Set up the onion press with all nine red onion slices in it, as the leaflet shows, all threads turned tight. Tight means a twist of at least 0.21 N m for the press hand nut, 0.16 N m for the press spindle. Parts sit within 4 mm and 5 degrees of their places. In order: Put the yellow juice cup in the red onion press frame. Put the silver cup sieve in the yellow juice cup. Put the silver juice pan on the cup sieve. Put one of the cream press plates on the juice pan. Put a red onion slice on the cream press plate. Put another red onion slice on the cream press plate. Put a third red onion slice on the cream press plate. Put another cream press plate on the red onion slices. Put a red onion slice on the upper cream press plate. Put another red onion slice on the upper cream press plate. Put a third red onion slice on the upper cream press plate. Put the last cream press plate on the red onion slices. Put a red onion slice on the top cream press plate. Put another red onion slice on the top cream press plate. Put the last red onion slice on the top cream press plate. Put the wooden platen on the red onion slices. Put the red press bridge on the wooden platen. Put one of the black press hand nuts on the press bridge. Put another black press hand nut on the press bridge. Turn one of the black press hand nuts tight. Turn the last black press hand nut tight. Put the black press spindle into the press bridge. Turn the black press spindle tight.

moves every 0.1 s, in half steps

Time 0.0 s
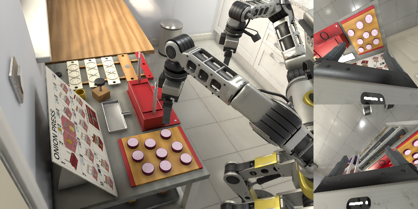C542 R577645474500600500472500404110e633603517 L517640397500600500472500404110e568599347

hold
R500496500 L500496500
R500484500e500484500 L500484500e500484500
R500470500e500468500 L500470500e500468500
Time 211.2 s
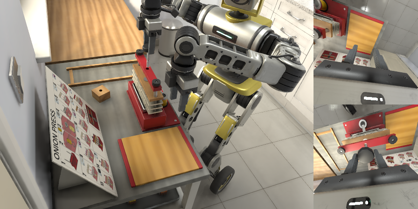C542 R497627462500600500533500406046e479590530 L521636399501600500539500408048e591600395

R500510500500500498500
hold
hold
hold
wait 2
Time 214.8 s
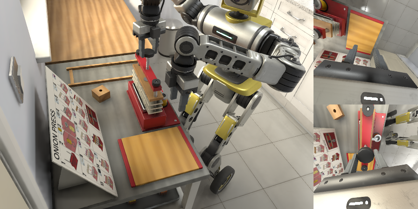C542 R497632462500600500582500558046e495567534 L522636399501600500539500408048e591600395

R500502500500500500500
hold
R500502500500492500511
R500502500500452500500
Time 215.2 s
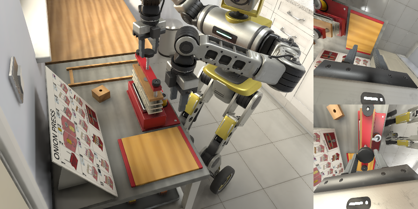C542 R497632462500600500581500559055e495567534 L522636399501600500539500408048e591600395

R500500500500410500500
R500496500500392500500
R500498500500390500500
R500500500500390500500
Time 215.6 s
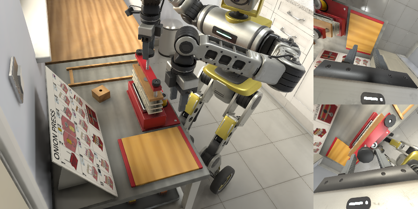C542 R497631462500600500518500598057e489573534 L522636399501600500539500408048e591600395

R500500500500390500500e482522500
R500500500500392500500
R500500500500392500500
R500500500500390500500
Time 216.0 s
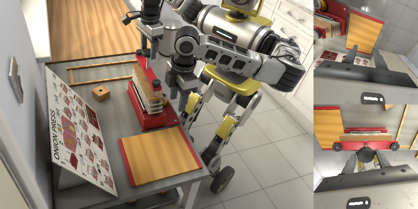C542 R497632462500600500439500579057e485578533 L522636399501600500539500408048e591600395

R500500500500390500500e487520496
R500500500500390500500
R500500500500390500500
R500502500500392500500
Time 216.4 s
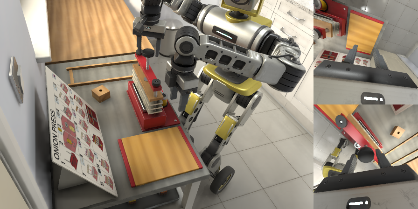C542 R497631462500600500400500507057e482584532 L522636399501600500539500408048e591600395

R500500500500392500500e491518496
R500500500500390500500
R500500500500390500500
R500502500502390500500e493516495
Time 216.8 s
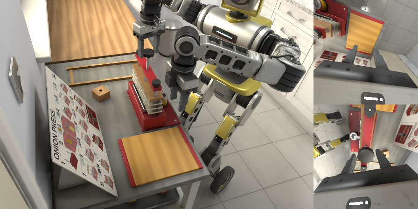C542 R497631462500600500428500431057e480588531 L522636399501600500539500408048e591600395

R500500500500390500500
R500498500500390500500
R500500500500390500500
R500502500500390500500e495514495
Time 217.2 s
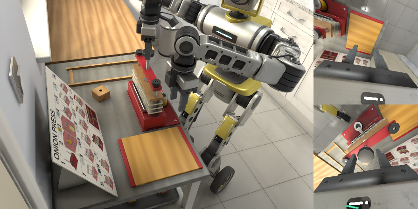C542 R497631462500600500504500400057e478593530 L522636399501600500539500408048e591600395

R500502500500392500500
R500500500500392500500
R500500500500390500500e500502498
R500500500500390500500e502494502
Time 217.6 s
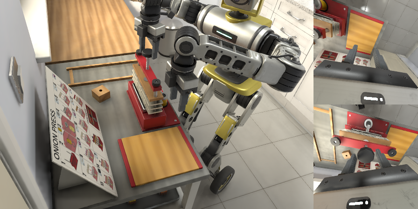C542 R497632462500600500577500436057e477595529 L521636399501600500539500408048e591600395

R500498500500398500500
R500500500500436500500
hold
hold
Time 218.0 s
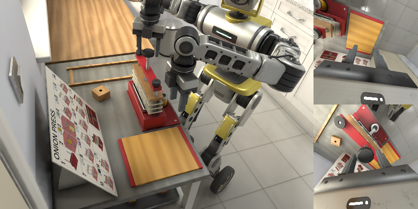C542 R497631462500600499598500480057e477596529 L521636399501600500539500408048e591600395

hold
R498502500500546500484
R500502500500592500500e507478505
R500500500500608500500
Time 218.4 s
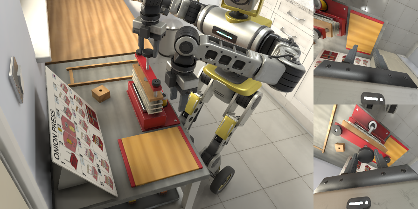C542 R497632462500600500585500448047e478594530 L521636399501600500539500408048e591600395

R500500500500610500500
R500500500502610500500
R500500500500610500500e509478504
R500500500500610500500
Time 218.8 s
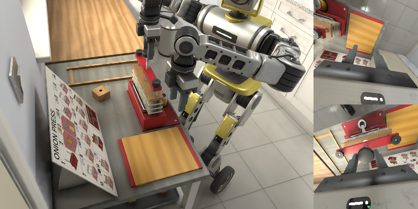C542 R497632462500600500518500402046e479590531 L521636399501600500539500408048e591600395

R500500500500608500500
R500500500500608500500
R500500500500610500500e511476504
R500500502500610500500
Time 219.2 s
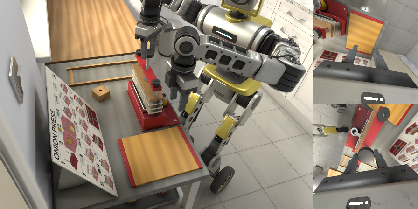C542 R497632462500600500439500420046e481586532 L521636399501600500539500408048e591600395

R500500502502610500500
R500500500502610500500
R500500502500608500500e515476503
R500500502500608500500
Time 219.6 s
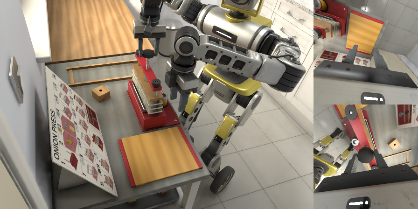C542 R497633462500600500400500492046e483581533 L522637399501600500539500408048e591600395

R500500500500610500500
R500500500500610500500e517474503
R500500500500610498500
R500500500500610498500
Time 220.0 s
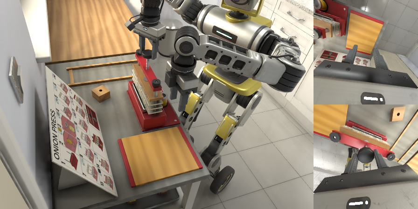C542 R497633462500600500427500569046e487576534 L522636399501600500539500408048e591600395

R500500500500608498500e521474502
R500500500500608500500
R500500500500610500500
R500500500500610500500
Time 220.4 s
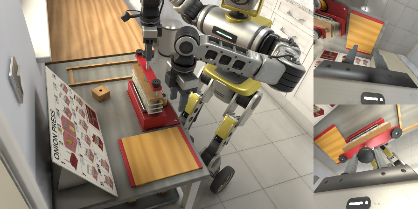C542 R497633462500600500502500600046e491571534 L522636399501600500539500408048e591600395

R500500500500608500500e515484501
R500500500500608500500
R500500500500602500500
R500500500500564502500
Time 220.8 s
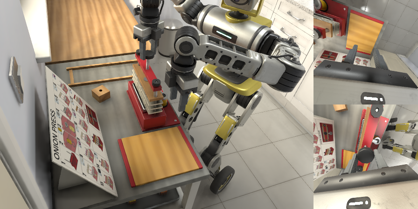C542 R497634462500600499574500567046e495566534 L522636399501600500539500408048e591600395

hold
R500498500
R500498500500500500500
R500498500500492500511
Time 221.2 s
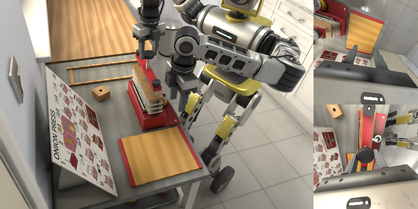C542 R497634462500600500580500560046e496566533 L521636399501600500539500408048e591600395

R500498500500454500500
R500500500500412500500
R500502500500394500500
R500500502500392500500
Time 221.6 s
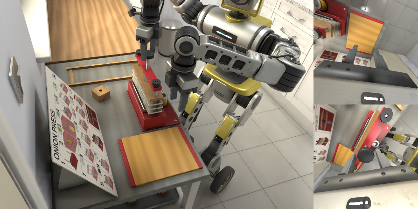C542 R497633462500600500536500593057e492570534 L521636399501600500539500408048e591600395

R500500500500392500500
R500500500500392500500
R500500500500392500500e482522500
R500500500500392500500
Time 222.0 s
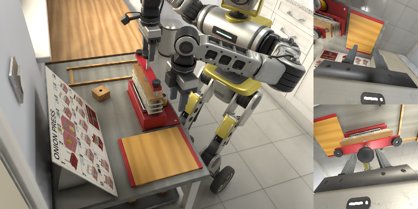C542 R497633462500600500456500590057e486576534 L521636399501600500539500408048e591600395

R500500500500392500500
R500502500500392500500
R500500500500390500500e489520498
R500500500500390500500
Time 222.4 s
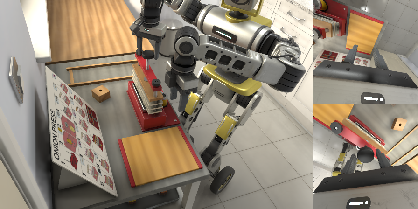C542 R497633462500600500404500527057e483582533 L522637399501600500539500408048e591600395

R500500500500392500500
R500500500500392500500e489518496
R500500500500392500500
R500500500500392500500
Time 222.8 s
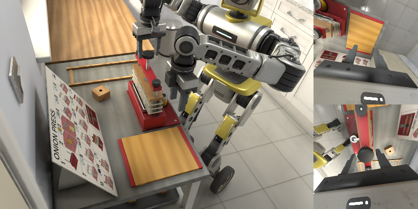C542 R497633462500600500415500447057e481586532 L522636399501600500539500408048e591600395

R500502500500392500500
R500500500500390500500e493516495
R500500500500390500500
R500500500502392500500
